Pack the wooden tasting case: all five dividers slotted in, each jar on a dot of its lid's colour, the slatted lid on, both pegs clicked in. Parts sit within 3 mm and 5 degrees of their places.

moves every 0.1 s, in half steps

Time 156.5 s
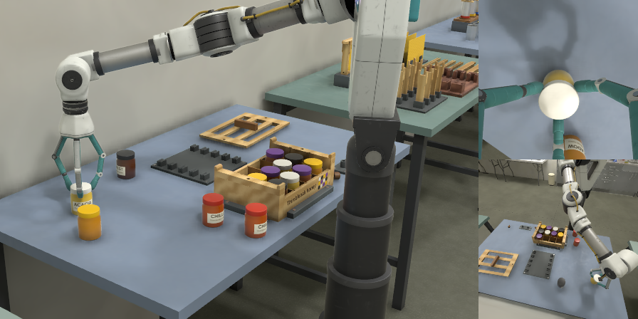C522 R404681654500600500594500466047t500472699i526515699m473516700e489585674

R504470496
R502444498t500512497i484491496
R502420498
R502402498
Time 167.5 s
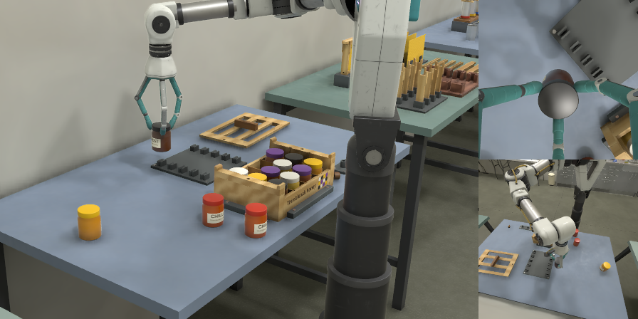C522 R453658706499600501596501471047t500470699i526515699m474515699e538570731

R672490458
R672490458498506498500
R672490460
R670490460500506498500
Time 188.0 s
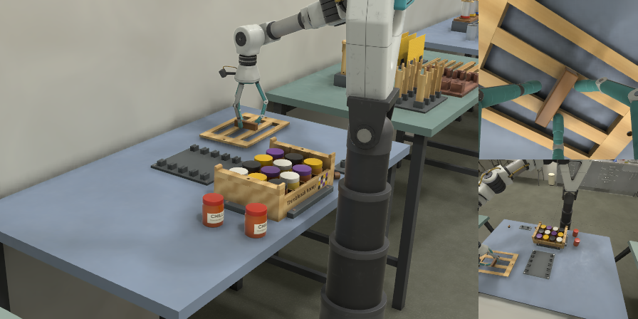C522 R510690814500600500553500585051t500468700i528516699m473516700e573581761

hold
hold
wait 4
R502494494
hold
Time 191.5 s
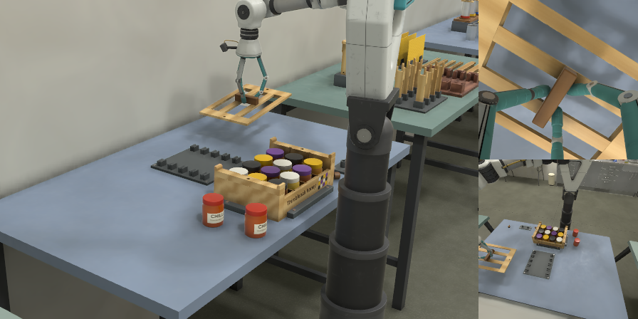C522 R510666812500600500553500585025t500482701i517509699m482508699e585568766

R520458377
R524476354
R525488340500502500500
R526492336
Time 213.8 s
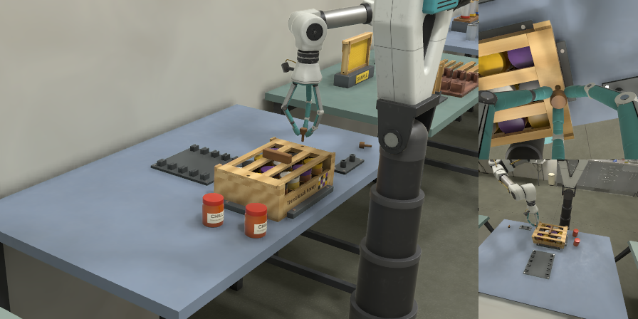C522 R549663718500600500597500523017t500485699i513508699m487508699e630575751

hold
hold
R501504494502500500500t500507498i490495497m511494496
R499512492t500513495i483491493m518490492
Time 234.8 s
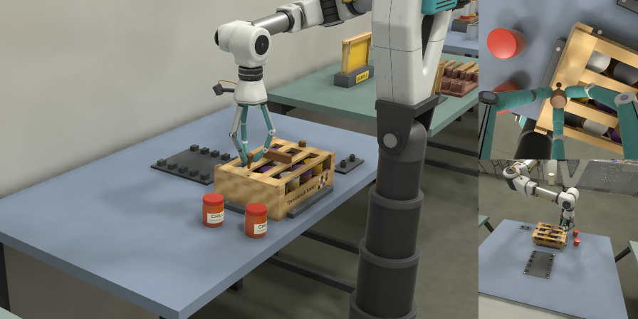C522 R510661662502600498569500572017t500485700i513508699m487508699e564577732

hold
hold
hold
R500506496t500512496i486490494m514491495
R501514494t500518493i478485490m521487491
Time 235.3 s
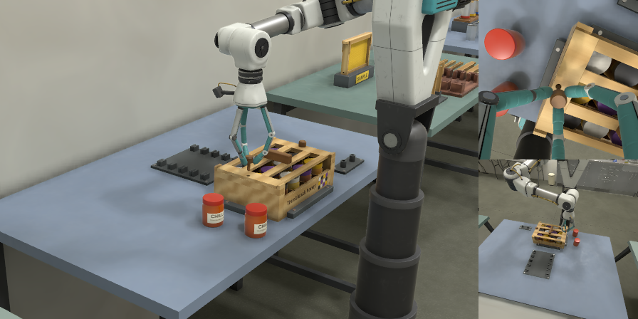C522 R510662662501600499569500572017t500486700i513508699m487508699e563577732

R501520494502500500500
R500522496i478485490m521487491
R500522496
R500524498
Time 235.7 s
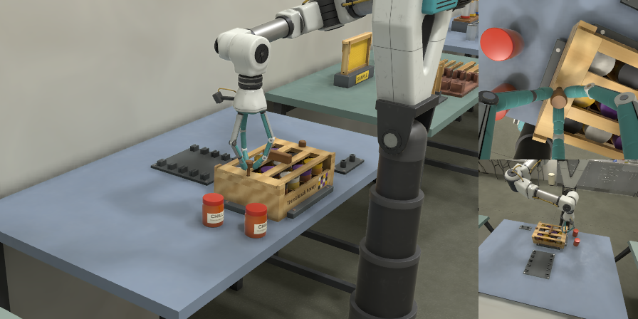C522 R510666662501600499569500572016t500486699i513508699m488508699e563579731

R500524498
R500522498
R502516498
hold
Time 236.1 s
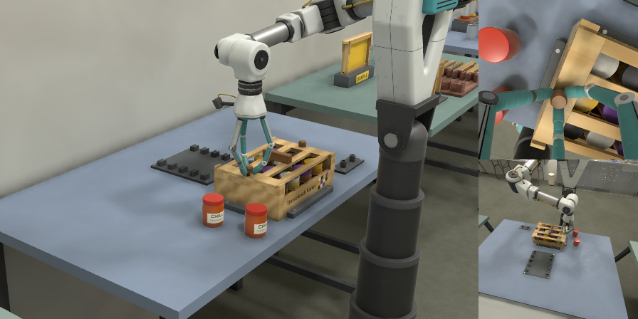C522 R510670662502600499569499572016t500486699i513508699m488508699e563581731

R500504498
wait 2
Rt500509497i489492496m511493496
R500502498t500499500i500500501m500500501
R500500496i501500500m499500500
R500496496t500499500i501501500m499501500
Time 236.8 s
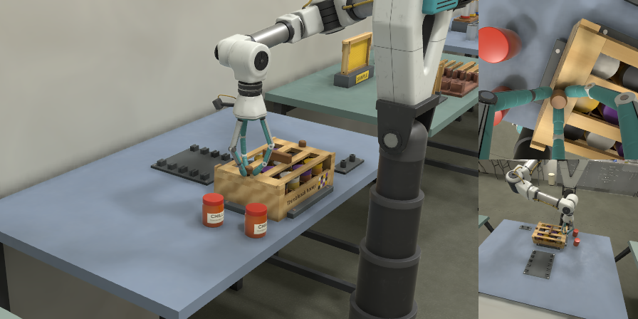C522 R510670662501600499569500572019t500484699i514509700m486508700e563581731

R500484498t500499500i501501499m499501499
R500470498t500497500i502501500m498501500
R500460498t500496500i503502500m497502500
R500460498i502501500
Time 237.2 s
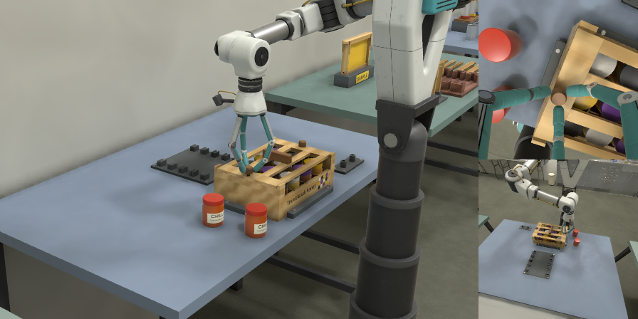C522 R510667662501600499569500572024t500481699i516510699m484510699e563579731

R500470498t500498500m498501500
Ri501500500m498500500
Rt500499500
hold
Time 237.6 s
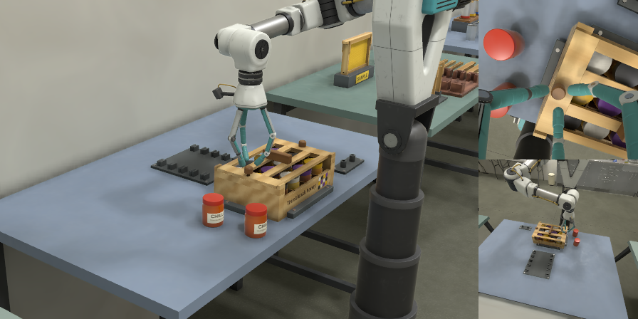C522 R510663662501600499569500572029t500479699i518511699m482510699e563577732

hold
R500500496t500504500i496497500m504498500
hold
R500502496t500504500i496497500m504498500
R500502498t500504500i496498500m504498500
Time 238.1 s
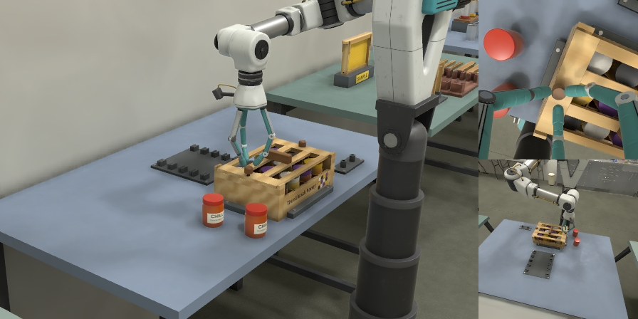C522 R510663662501600499569500572020t500484699i514508699m486508699e563578732

R500502498t500504500i496498500m504498500
R500504498t500504500i496498500m504498500
R500506496502500502500t500504500i496498500m504498500
R500510496t500504500i496498500m504498500
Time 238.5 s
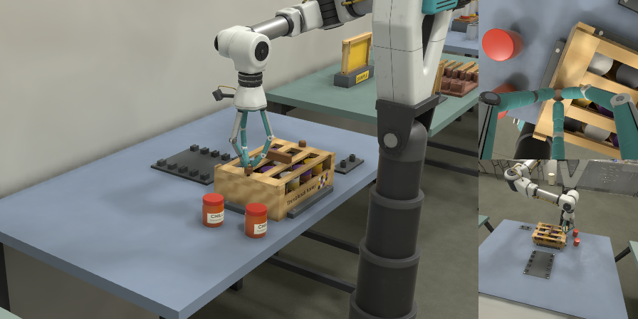C522 R510664662501600500569500572008t500489699i509505699m491506699e563578731

R500512496502500504500t500502499i496498499m503498499
R502514498t500506498i491495497m508495497
R502516498
R502518498
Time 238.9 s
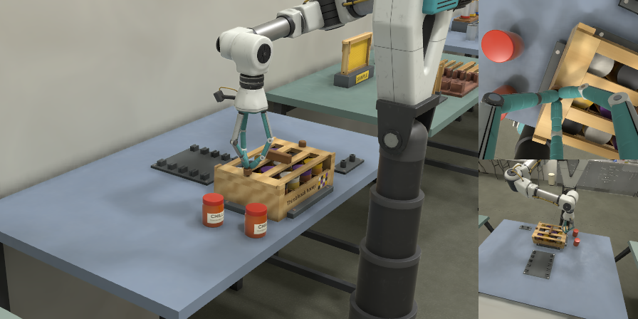C522 R509665662499600500569501572003t500494698i509502699m491502698e563578731

R500522498i491498497
R502522498
R502512498
R500498498
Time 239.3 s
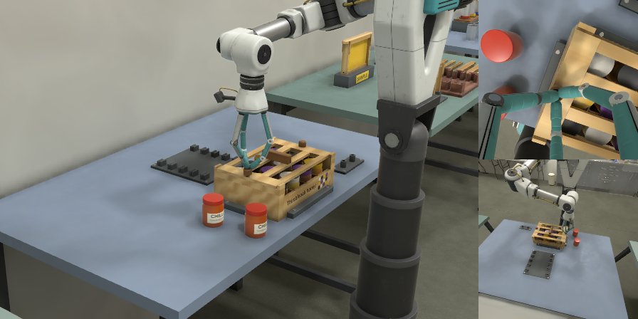C522 R510666662499600500569501572003t500494698i509501698m491502698e563579731

R500480498500500498500
R500466498
R502468496
R502478496t500504499i492496497m508497497
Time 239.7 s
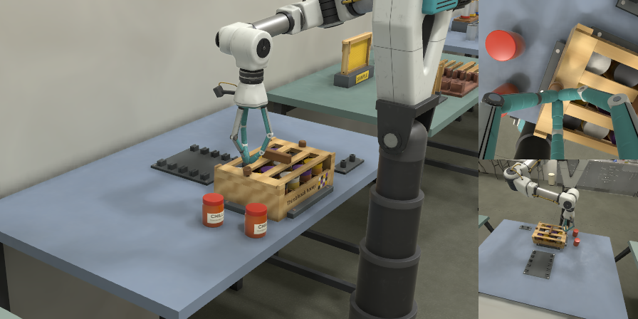C522 R510662662500600500569500572000t500494698i505502698m494502698e563577732

Rt500496501i502502501m498502501
Rt500500501i497499499m503499499
Rt500505499i492496497m509496497
R500500498t500509497i488494495m513493495
R500506498t500498501i502502502m498502502
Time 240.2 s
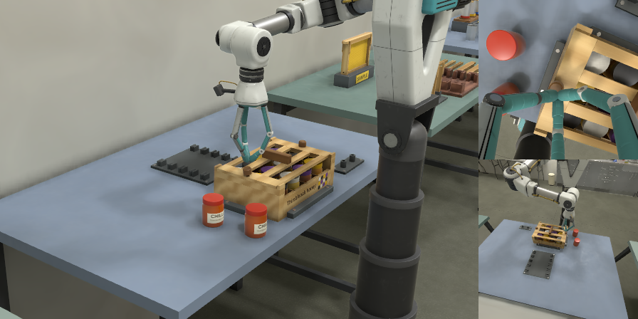C522 R510661662500600500569500572000t500494698i505502698m496502698e563576732

R500514498
R500520498t500498501m498502501
R500522498
R500518496
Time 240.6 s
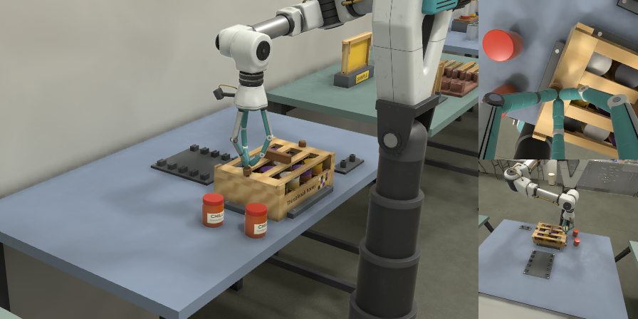C522 R510664662500600500569500572003t500492699i507504700m493504700e563578732

R500516496
R500512496
R502516498m500499500
R502520498
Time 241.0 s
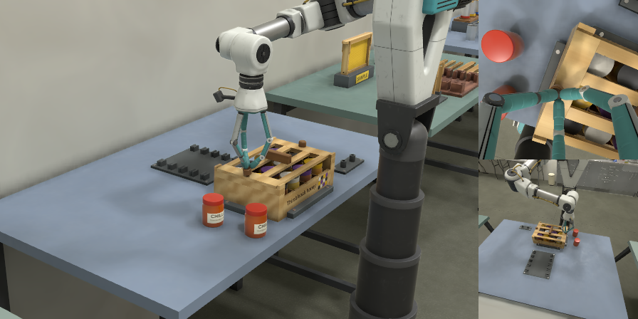C522 R509665662500600500569500572004t500493699i507505700m492505700e563579731

R502524498i500499499
R502528498t500498501
R502530500t500497502i499497500m501497500
R504534500
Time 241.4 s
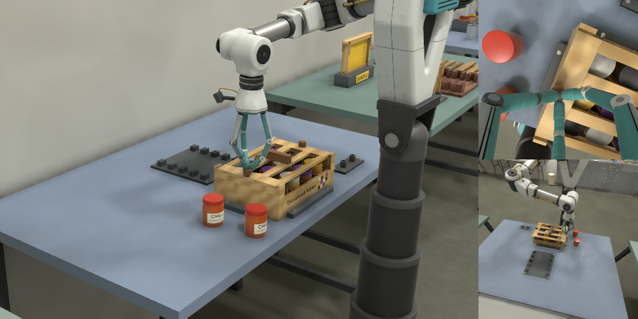C522 R509666662499600499569501572005t500494697i508507699m492507700e563579731

R504530500
R504514500t500495504i498495499m502495499
R504494500
R504476500t500494504i498495499m503494499
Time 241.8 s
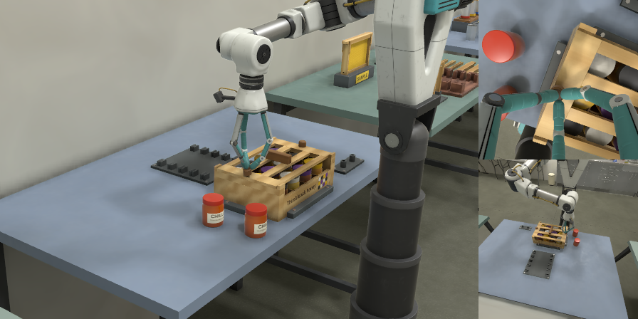C522 R509665662499600499569501572004t500493699i508505700m492505700e564579731

R502468498i498496499
R502468496i499500500m501499500
Rt500502498i500502500m499503500
Rt500503498
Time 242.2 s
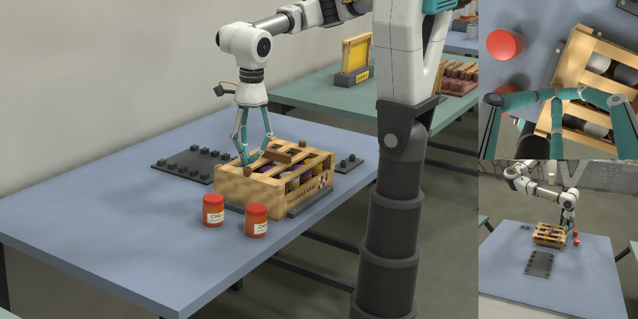C522 R510661662500600500569500572003t500489701i506502699m494502699e563577732

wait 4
R500500498
hold
hold
R500500498
hold
hold
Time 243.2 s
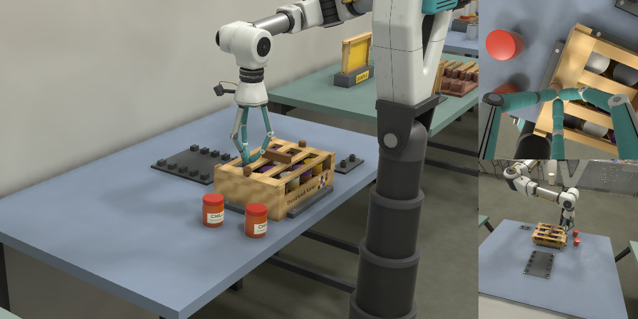C522 R510661662500600500569500572003t500491700i507503699m493504699e563577732

R502506498
R502512498
R502520498
R500522498
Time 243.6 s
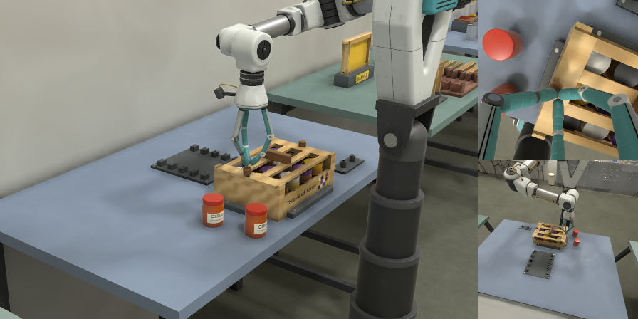C522 R510664663500600500569500572003t500491700i507503699m493504699e564578732

R498520496
R498516496
R500514496
R502518498i501500501
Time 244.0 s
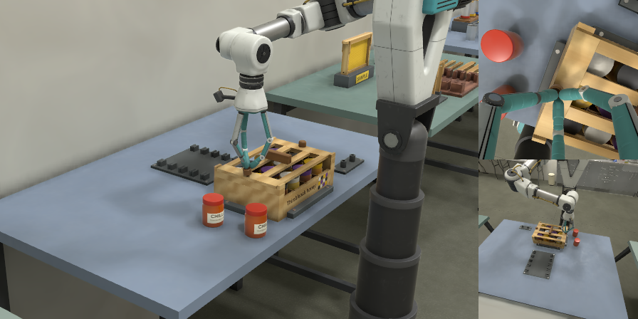C522 R509665662500600500569500572003t500493699i507504699m493505699e564579732

R502522498m500500501
R502526498
R502530500
R504532500t500497503m501498500
